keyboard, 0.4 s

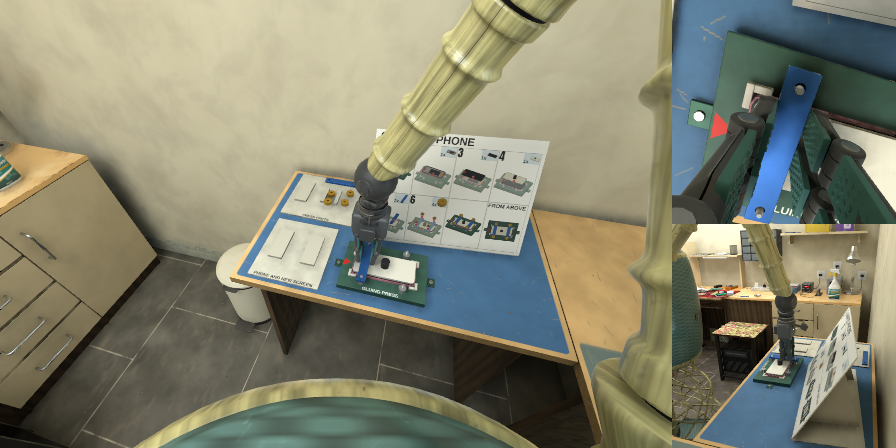R 79 571 456, 0 100 0, 96 0 -26, 22. Base. Head 0 46. Camera 623, 0 72 70, 100 0 0

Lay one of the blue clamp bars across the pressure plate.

> a1 f1 z11
